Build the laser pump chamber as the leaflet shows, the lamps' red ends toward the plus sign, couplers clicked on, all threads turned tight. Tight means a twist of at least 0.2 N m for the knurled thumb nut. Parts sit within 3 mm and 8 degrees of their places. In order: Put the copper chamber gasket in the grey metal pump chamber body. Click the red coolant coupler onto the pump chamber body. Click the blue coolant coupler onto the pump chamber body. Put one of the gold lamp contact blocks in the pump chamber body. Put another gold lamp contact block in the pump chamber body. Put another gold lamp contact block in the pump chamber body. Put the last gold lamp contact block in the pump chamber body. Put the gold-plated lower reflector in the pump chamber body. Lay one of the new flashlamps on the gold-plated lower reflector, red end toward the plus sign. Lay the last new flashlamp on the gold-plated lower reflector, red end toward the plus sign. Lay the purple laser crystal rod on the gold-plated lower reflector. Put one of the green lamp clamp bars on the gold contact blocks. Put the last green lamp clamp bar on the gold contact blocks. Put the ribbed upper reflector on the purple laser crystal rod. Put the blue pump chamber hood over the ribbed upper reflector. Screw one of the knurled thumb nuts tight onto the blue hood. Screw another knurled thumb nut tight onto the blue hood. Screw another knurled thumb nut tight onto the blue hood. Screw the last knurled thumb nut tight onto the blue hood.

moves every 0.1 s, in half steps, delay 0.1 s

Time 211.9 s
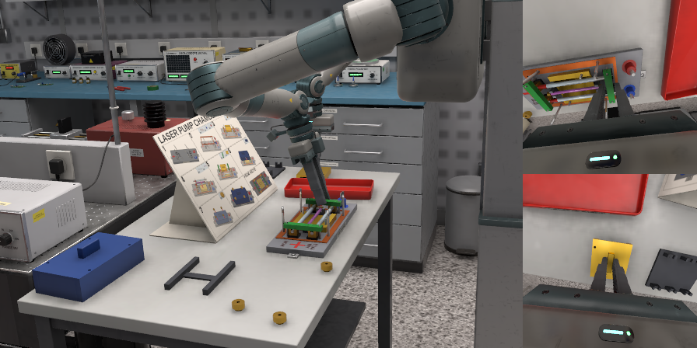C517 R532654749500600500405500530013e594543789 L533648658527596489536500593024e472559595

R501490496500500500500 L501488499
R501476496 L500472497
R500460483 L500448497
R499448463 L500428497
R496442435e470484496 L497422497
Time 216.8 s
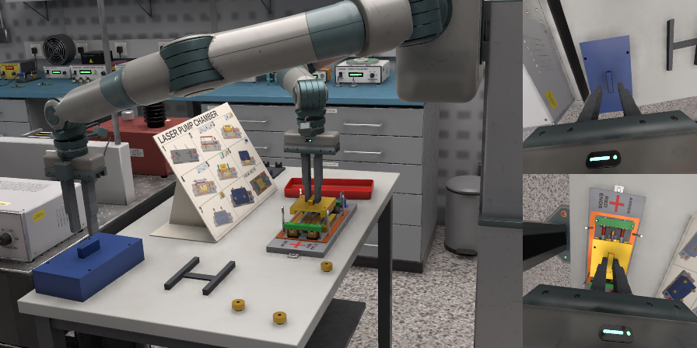C517 R524640637499600500407499536013e521564721 L396632585501600501591500458038e468539547

hold
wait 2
R503502500500498500500
R504506498499498499500
R504510498
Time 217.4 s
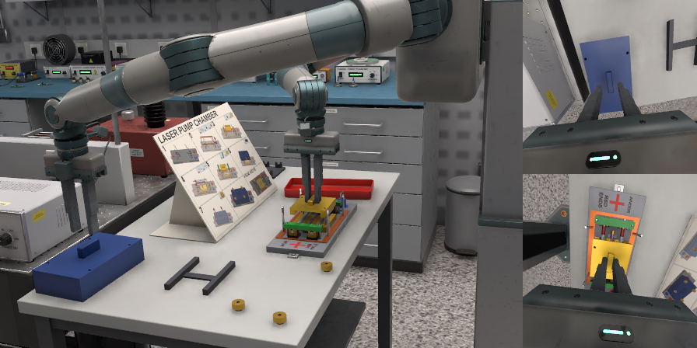C517 R524640637500600500407500536013e521564721 L396632585501600501591500458038e468539547

R503510500e500500500
R504512501
R504510501
R504510501
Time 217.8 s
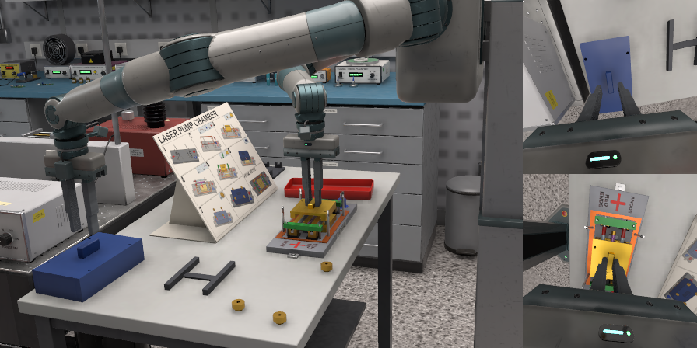C517 R524643637500600500407500536013e522565721 L396632585501600501591500458038e468539547

R503512500
R503512500
R503512500
R501512501
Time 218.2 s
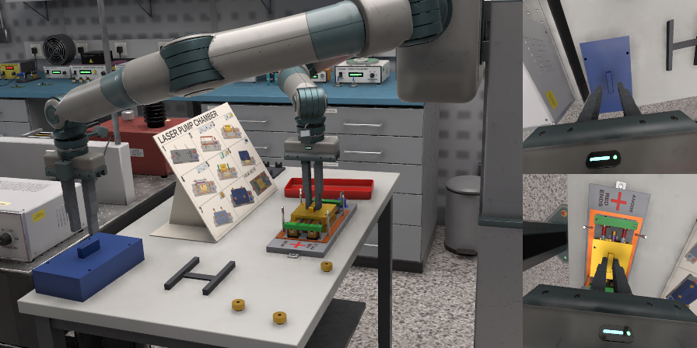C517 R525645637500600500407500536013e522566721 L396632585501600501591500458038e468539547

R501512501
R501512501
R503510500
hold
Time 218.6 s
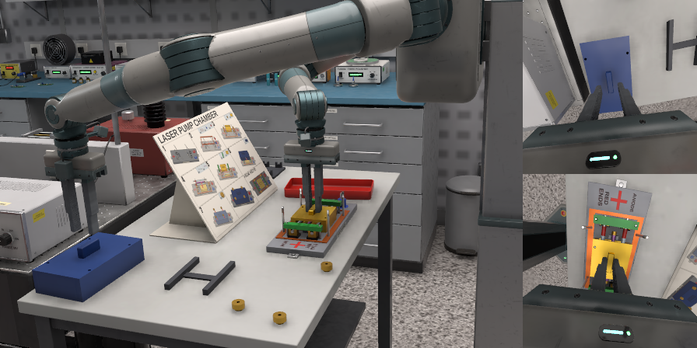C517 R524646637500600500407500536013e523567721 L396632585501600501591500458038e468539547

R501498501
hold
hold
hold
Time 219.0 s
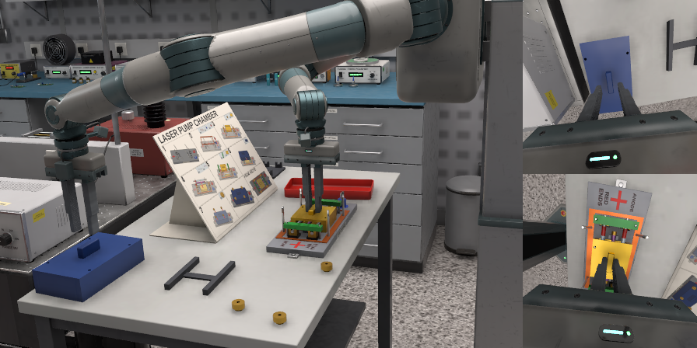C517 R524646637500600500407500536013e523567721 L396632585501600501591500458038e468539547

hold
hold
R503498500500500500511 L506508503
L507522504499502501500
L507538504
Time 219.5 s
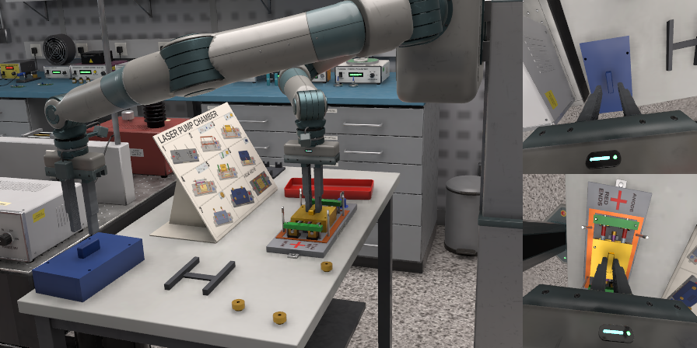C517 R524646637500600500407500536022e523567721 L396632585501600501591500458038e468539547

L506544503
L504544501
L504540501
L504532501
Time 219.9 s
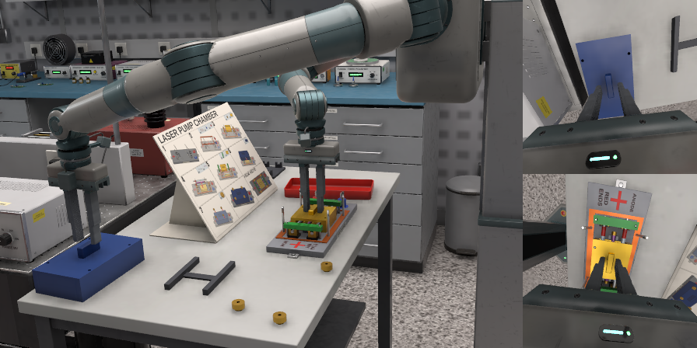C517 R524646637500600500407500536024e523567721 L396639586500600500591500458038e469543549

L504524501
L504514501
hold
hold
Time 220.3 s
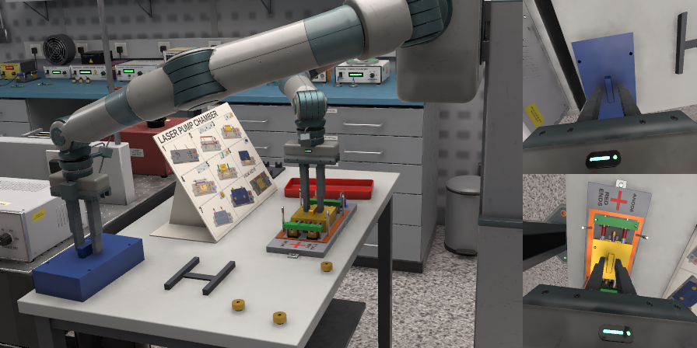C517 R524646637500600500407500536024e523567721 L396644586500600500591500458038e469546551

L503498500
hold
hold
L504496501500500500462
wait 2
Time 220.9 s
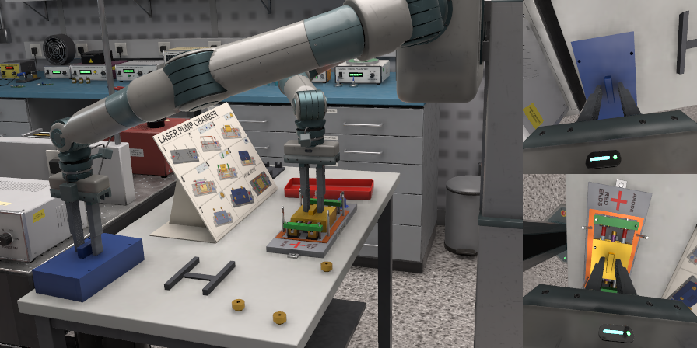C517 R524646637500600500407500536024e523567721 L396645586500600500591500458038e469546551

hold
R501496501 L504494501
R503480503 L504480501
R503462503 L510464501
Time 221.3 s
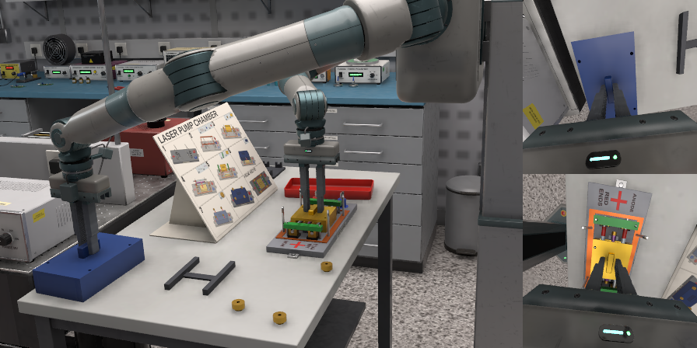C517 R524646637500600500407500536024e523567721 L396645586500600500591500458016e469546551

R503442503 L527446501
R504430504 L552434500499498501500
R502430516 L586428499500496500500
R497440535500502500518 L615430499500494500500
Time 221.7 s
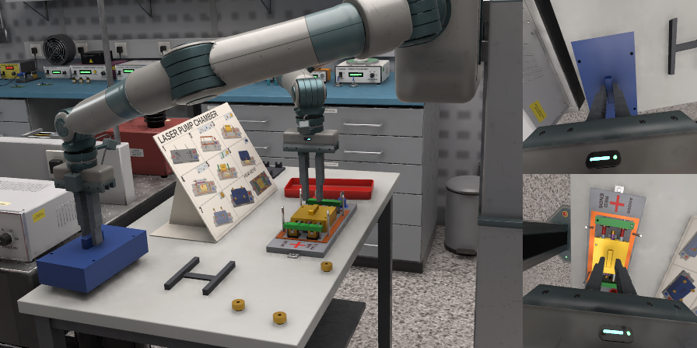C517 R524638638500600500407500536024e521563721 L401638586500600499591500458016e469542545

R490454568 L634436498501494499500
R483466599500504500500 L644446499501494499500
R478476625500506500500 L647450502501494499500e540466411
R472482639500508500500 L651456503501494499500e536474427
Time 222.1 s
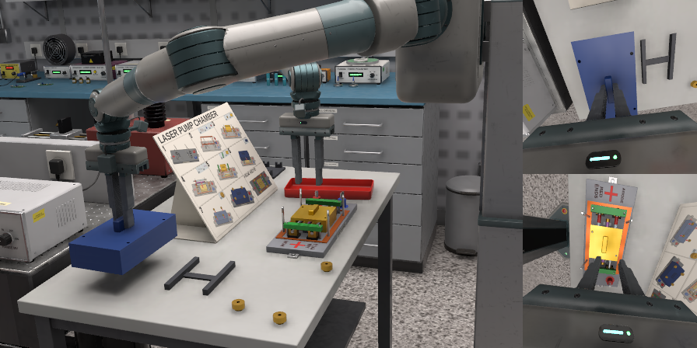C517 R522630648500600500407500537042e523556731 L421629585499600500592501461016e475534528

R470490645500508500500 L652460506501494499500e537474433
R467494648501510501500 L653464508
R467496648501512501500e583462610 L653470510500496497500
R467498648500512500500e586460601 L653474516500496497500
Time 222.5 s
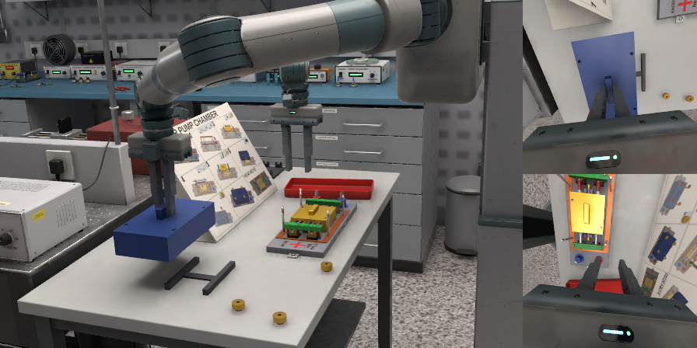C517 R516629671500600499409500541042e534550751 L444624586499600500593501464016e481530515

R467500648500512500500 L652478526
R470502648500510500500 L649482537
R472504639501510501500 L644482552
R476506624501508501500 L637482565
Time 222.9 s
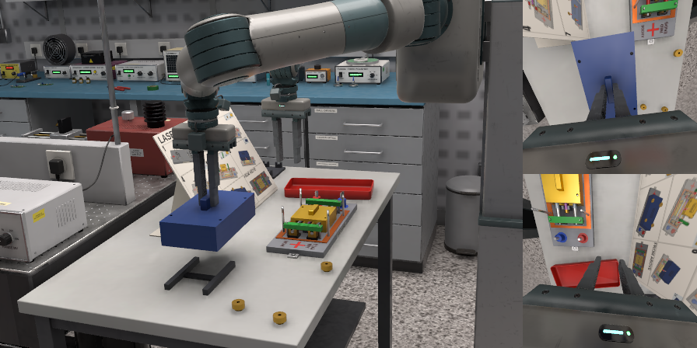C517 R511629694500600499412501547042e548545767 L467621590499600500594501466016e485529510

R482512594 L632482576
R489516567 L628482583e450516588
R495514537 L622482592e442516610
L618482596e439516630
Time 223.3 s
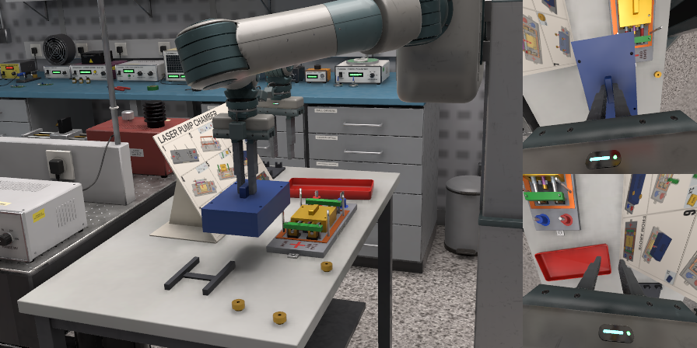C517 R507631709500600500413500550042e557543774 L488619602499600499594500466016e479532519

L614482601e441518649
R503500503500502500500 L611482603500502500500e446524661
R501498501 L610484605e455528672
L609488603501504499500e469528678
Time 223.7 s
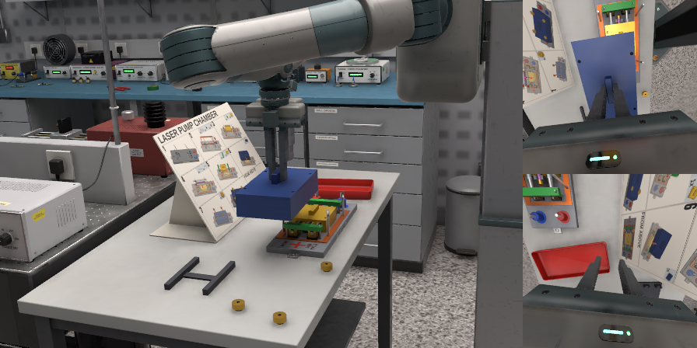C517 R507632710500600500413500550042e559543775 L505617618499600499594500466016e470535541

L603496595e481532665
L590504583e495530650
L567512561
L545518540
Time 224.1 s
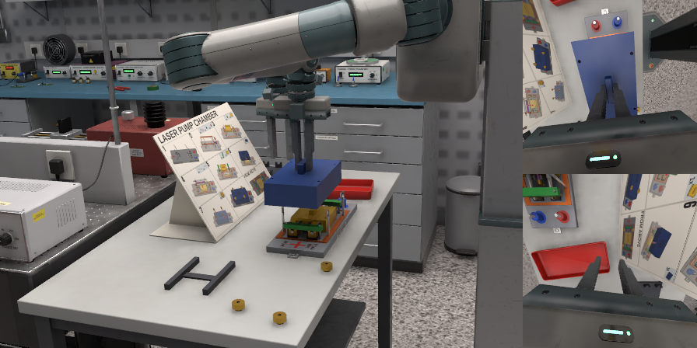C517 R507632711500600499414500550042e559543775 L521618634500600499594500465016e465540569

L526514519
hold
hold
hold
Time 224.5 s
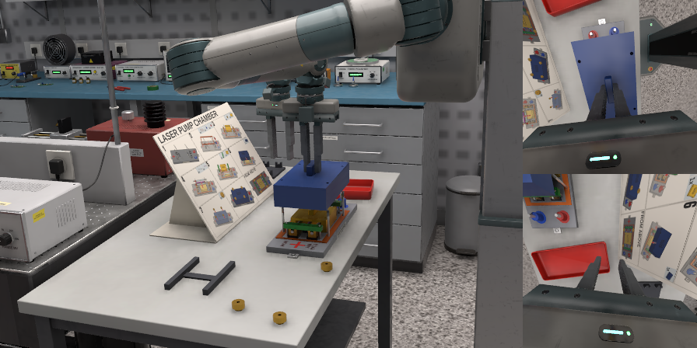C517 R507632711500600500414500550042e559543775 L525621637500600500593500464016e466544578

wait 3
R501498496 L500496497
L500496494
hold
R503498497
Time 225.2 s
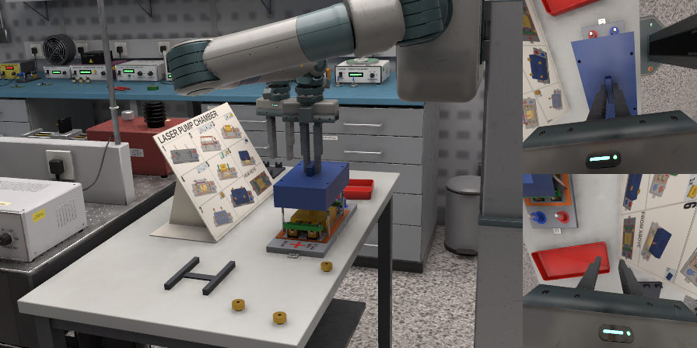C517 R507632710500600499414500550042e558543775 L525621637500600500593500464016e466545578

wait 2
L503496500
L503502500500500503500
L503506500
L501510499
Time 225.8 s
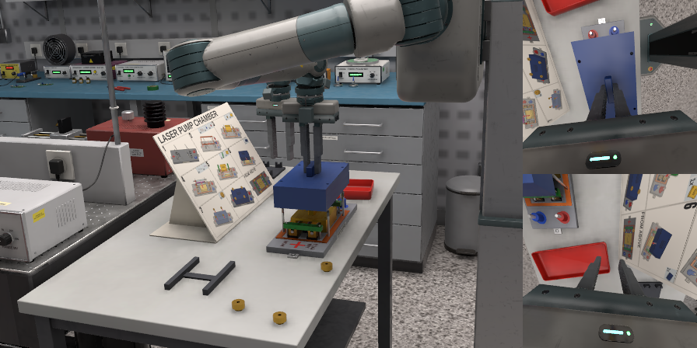C517 R507632710500600500414500550042e558543775 L525621637500600500593500464016e466545577

L501510499
L503510497
L503510497
L501510499
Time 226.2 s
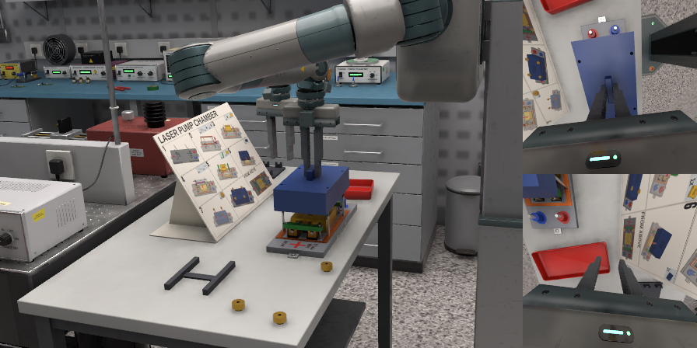C517 R507632710500600499414500550042e558543775 L525624637499600500593501464016e466547578

L501510499
L501508499
L503508497
L501510499
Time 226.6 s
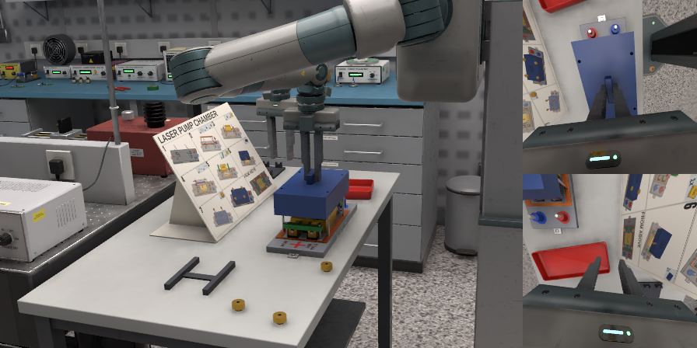C517 R507632710500600499414500550042e558543775 L525626637499600500593501464016e467549577

L501510499
L501510499
L503510497
L503510497
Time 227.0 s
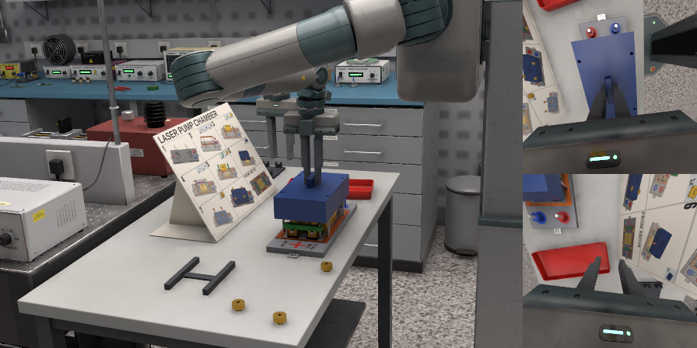C517 R507632710500600500414500550042e558543775 L524629637499600500593501464016e467551577

L503510497
L501510499
L503510500
L503510500
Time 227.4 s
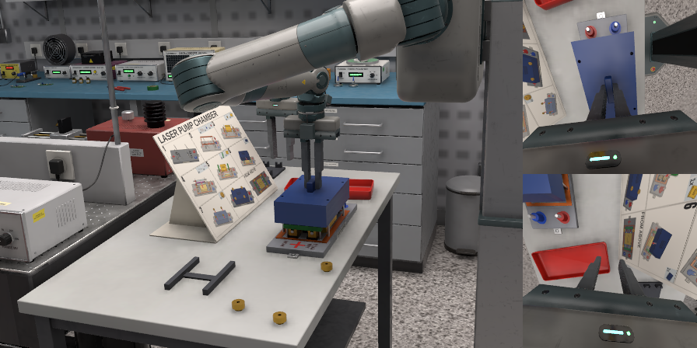C517 R507632710500600500414500550042e558543775 L525631637499600500593501464016e468553577

L503508500
L501508499
L501510499
L503510497
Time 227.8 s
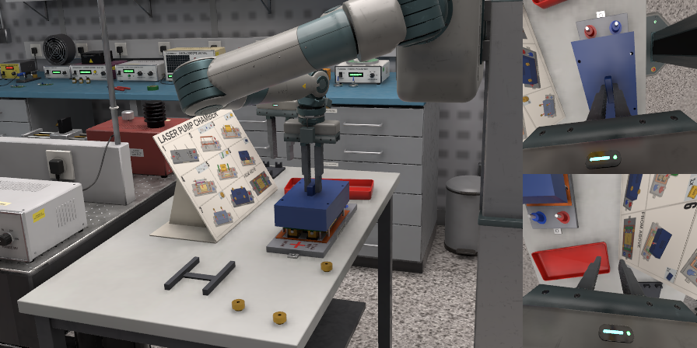C517 R507632710500600499414500550042e558543775 L525633637499600500593501464016e468554576

L503510497
L501510499
L501510499e500502497
L501510499e500502497
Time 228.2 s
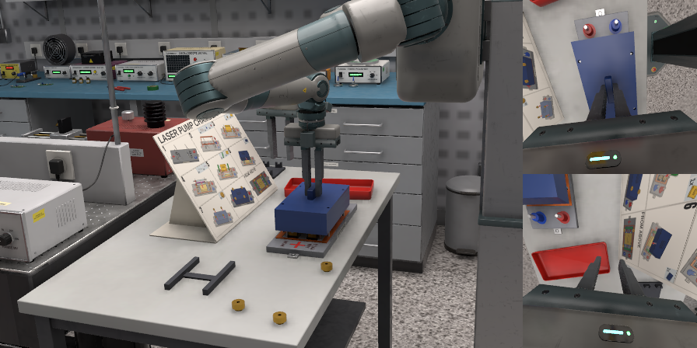C517 R507632710500600500414500550042e558543775 L525636637499600500593501464016e469556576

L501510499e500502497
L501510499e501506496
L501510499e501506496
L503510497e501506496
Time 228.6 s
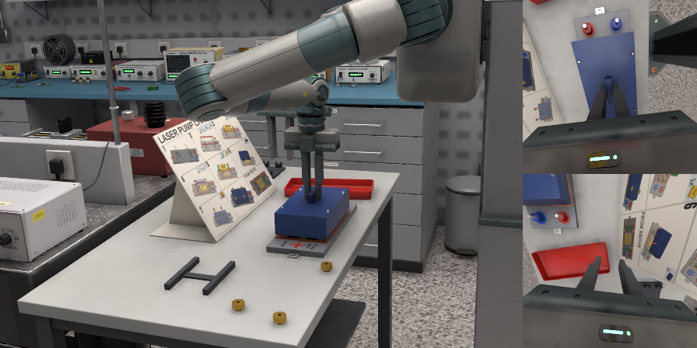C517 R507632710500600500414500550042e558543775 L524639637499600500593501464016e469557576

L503510497e501506496
L501510499e501504496
L501510499e501506501
L501494499500500500500
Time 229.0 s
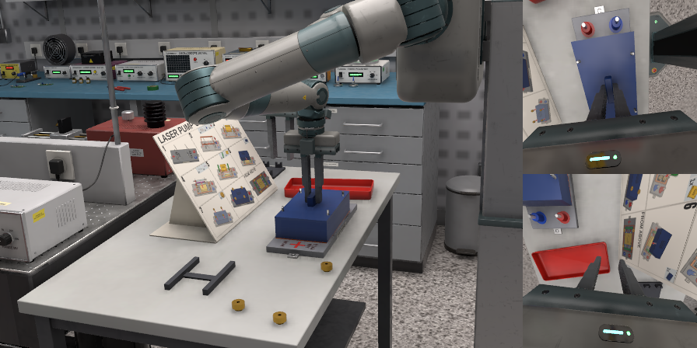C517 R507632710500600500414500550042e558543775 L525640637500600500593500464016e469558575

hold
hold
hold
hold
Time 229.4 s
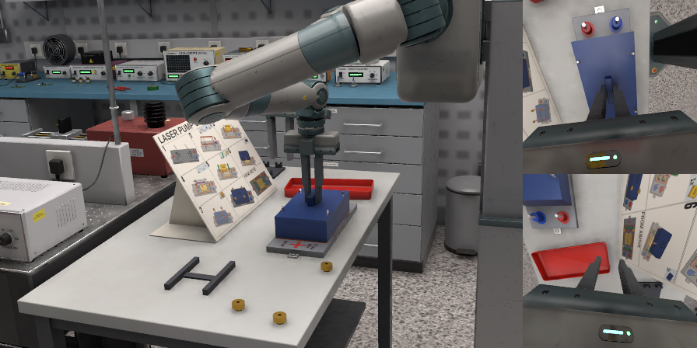C517 R507632710500600499414500550042e558543775 L524640637500600500593500464016e469558575

hold
L501494499500500500510
L501500499
hold
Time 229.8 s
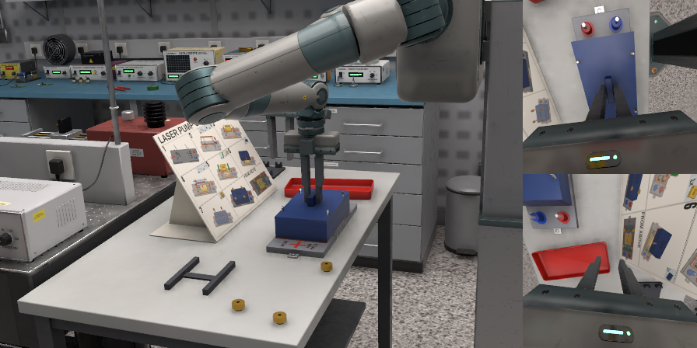C517 R507632710500600500414500550042e558543775 L524640637500600500593500464026e469558575

hold
L501498499
L501484499
L501470499
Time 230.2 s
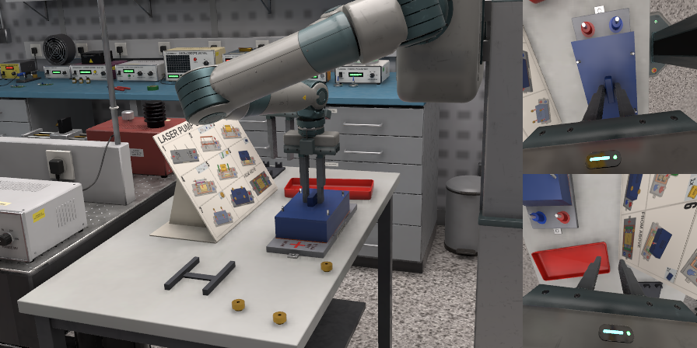C517 R507632710500600500414500550042e558543775 L524640637500600500593500464026e470558575

L500460494500496500500
L495458487500490500500
L484462474500478500500
L472468457500464500516
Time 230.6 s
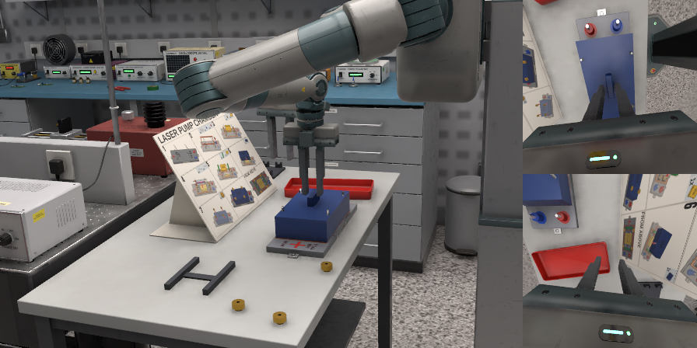C517 R507632710500600499414500550042e558543775 L524634637500600500594500467026e469555574

L460478434500448500500e502482400
L451490415500432500500e511488370
L444508394500420500500e526494342
L441522380500412500500e542500325
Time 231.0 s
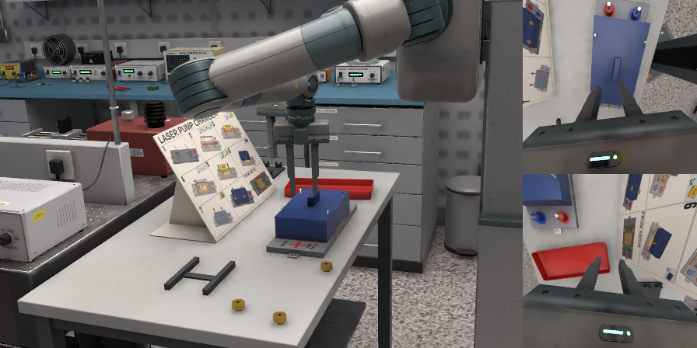C517 R507632710500600499414500550042e558543775 L517631626500600500600500496042e469553561

L438532374500406500500e556498319
L435538374499404501500
L434542384499406501500
L434544398499412501500
